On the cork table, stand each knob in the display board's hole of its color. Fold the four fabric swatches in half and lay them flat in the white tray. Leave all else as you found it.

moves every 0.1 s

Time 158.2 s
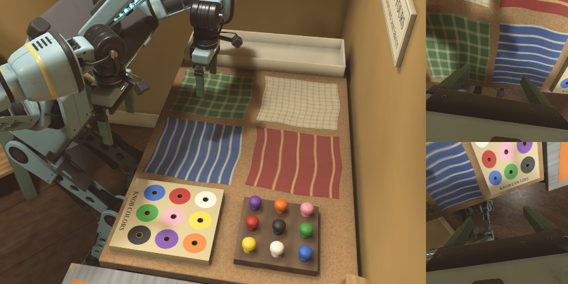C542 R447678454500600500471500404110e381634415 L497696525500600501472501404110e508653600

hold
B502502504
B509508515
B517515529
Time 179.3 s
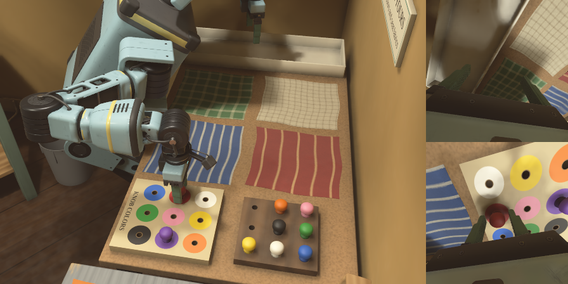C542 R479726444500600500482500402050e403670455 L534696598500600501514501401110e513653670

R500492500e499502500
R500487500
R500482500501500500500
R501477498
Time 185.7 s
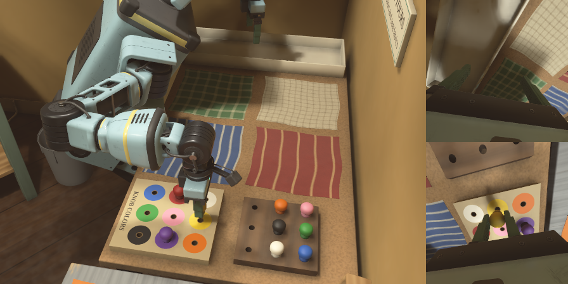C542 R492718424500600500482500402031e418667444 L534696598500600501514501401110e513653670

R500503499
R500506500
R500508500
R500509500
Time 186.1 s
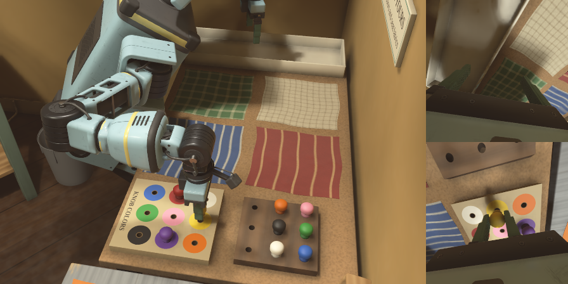C542 R492721424500600500482500402031e418667444 L534696598500600501514501401110e513653670

R500509500
R500508500
R500508500
R500507499500500499500
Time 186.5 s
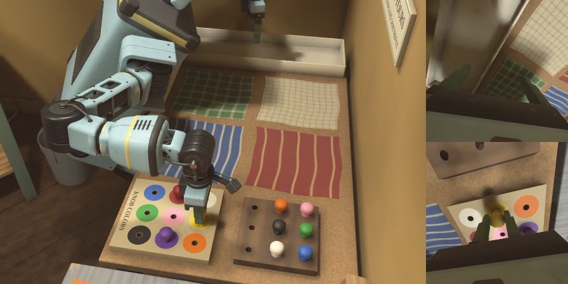C542 R492724424500600500482500402031e418668444 L534696598500600501514501401110e513653670

R500504499e499505500
hold
R500501500
hold
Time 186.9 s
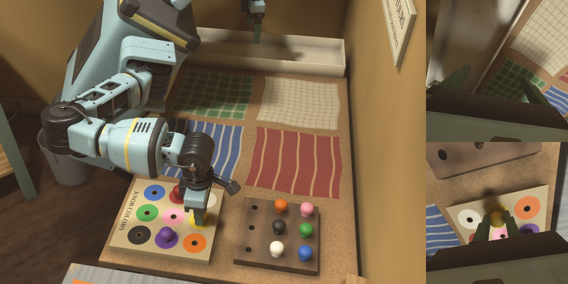C542 R492726424501600500482500402031e418669444 L534696598500600501514501401110e513653670

hold
R500500500500500500519
hold
hold
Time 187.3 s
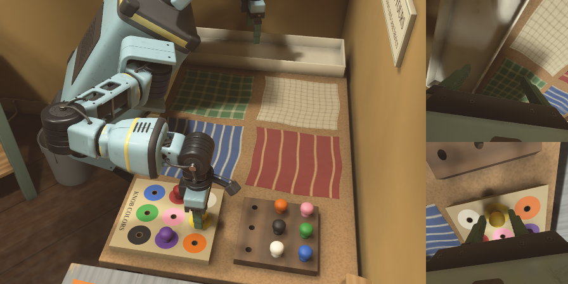C542 R492726423501600500482500402050e418669444 L534696598500600501514501401110e513653670

hold
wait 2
R500496500
R500492500
R499488500
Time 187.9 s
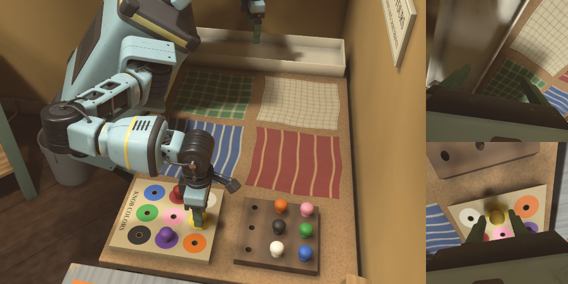C542 R492723424501600500482500402050e418668444 L534696598500600501514501401110e513653670

R500483499
R502477499
R507474499
R520479497e522498489
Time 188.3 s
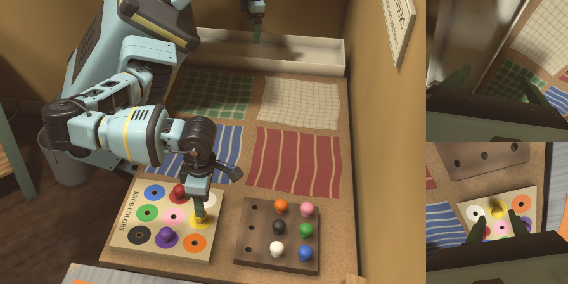C542 R495713423501600500482500402050e420666444 L534696598500600501514501401110e513653670

R533487494500500501500e534502483
R540495492
R542499492
R542500492
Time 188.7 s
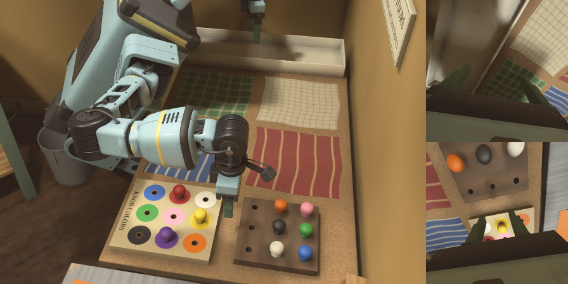C542 R512711420500600500482500402050e436667437 L534696598500600501514501401110e513653670

R542500491500500500500
R543500491
R542502492
R539507493
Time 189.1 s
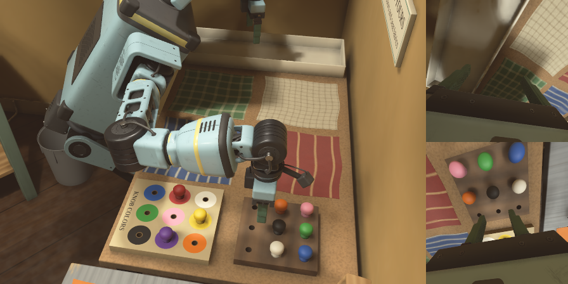C542 R531712416499600501482500402050e456672433 L534696598500600501514501401110e513653670

R535513493
R523521496
R510526498
R502524499
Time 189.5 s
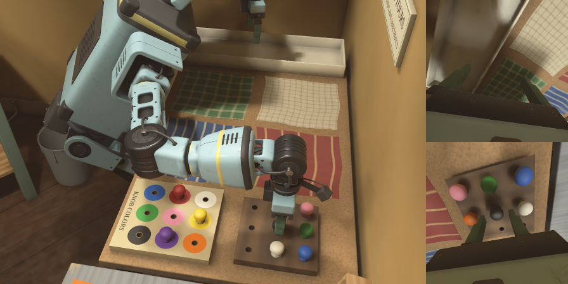C542 R539721415499600500482500402050e466676433 L534696598500600501514501401110e513653670

R500520500
R500515500
R500509500
R500504500
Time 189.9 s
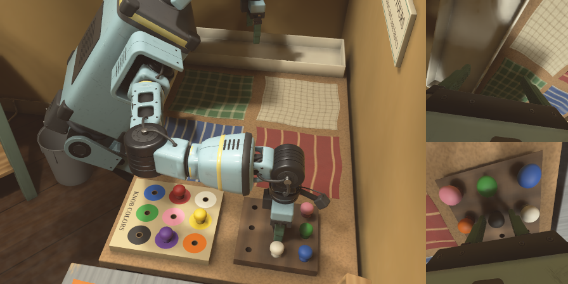C542 R539727415499600500482500402050e465676433 L534696598500600501514501401110e513653670

hold
hold
R500500500500500500495
hold
R500500500500500500495
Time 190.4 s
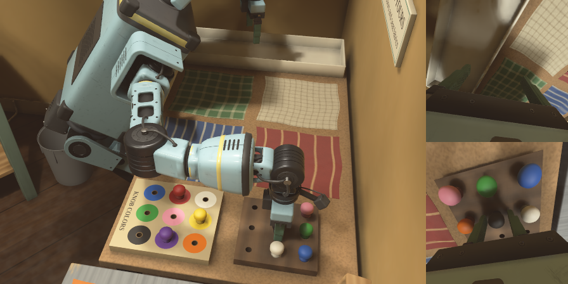C542 R539727415499600500482500402044e465676433 L534696598500600501514501401110e513653670

R500500500500500500495
hold
R500500500500500500495
hold
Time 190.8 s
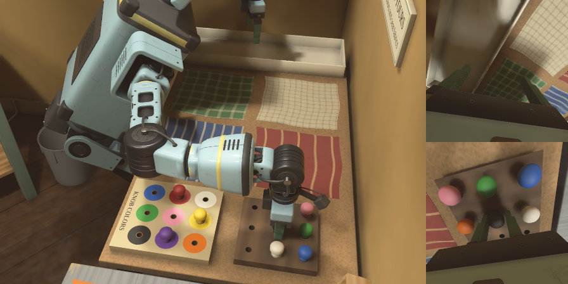C542 R539727415499600500482500402035e465676433 L534696598500600501514501401110e513653670

R500500500500500500495
hold
R500500500500500500495
hold
R500500500500500500495
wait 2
R500496500
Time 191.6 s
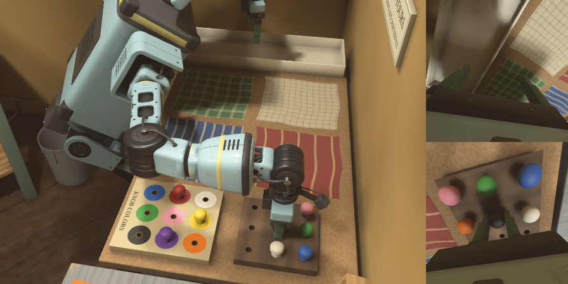C542 R539727415499600500482500402031e465676433 L534696598500600501514501401110e513653670

R500492500
R500487500
R500482500
R499476500
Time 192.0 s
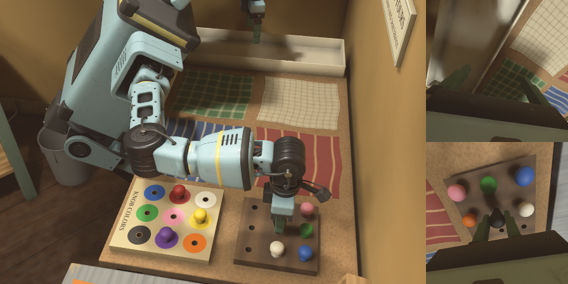C542 R539720415500600500482500402031e465676433 L534696598500600501514501401110e513653670

R497472500
R489471501e494500500
R478474502500499500500e482494500
R467484502500497500500e467487501
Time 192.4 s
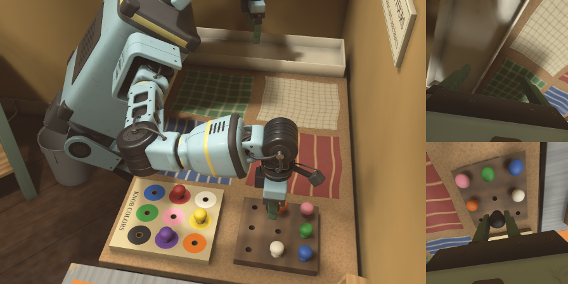C542 R533708415500600500483500401031e462675433 L534696598500600501514501401110e513653670

R460494503500496500500e458485503
R457499504501496500500e454485506
R457501505501496500500e456489508
R457500504500497500500
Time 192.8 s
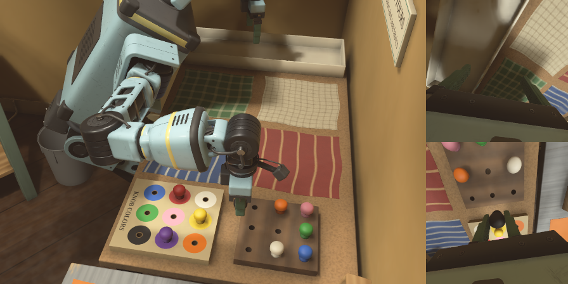C542 R514708417500600500490500401031e443669435 L534696598500600501514501401110e513653670

R457500504500497501500
R458500504501496501500
R459501503501496500500
R464500503500497500500e468502514
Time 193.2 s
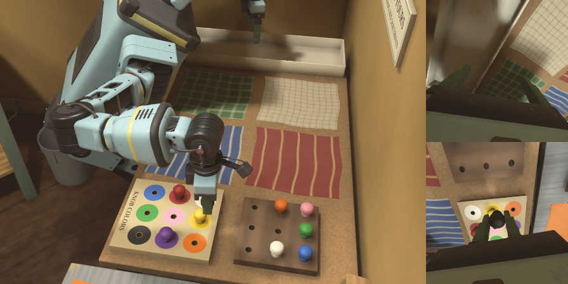C542 R495708418500600500495500400031e425666441 L534696598500600501514501401110e513653670

R469500503500498500500
R474500502500498500500
R480500502
R486500501500499501500
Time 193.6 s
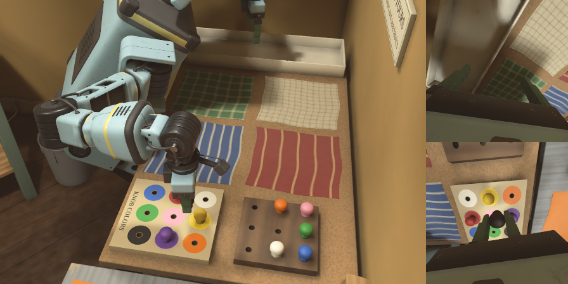C542 R485708419501600500497500400031e414667447 L534696598500600501514501401110e513653670

R491500500
hold
R499500500
hold
hold
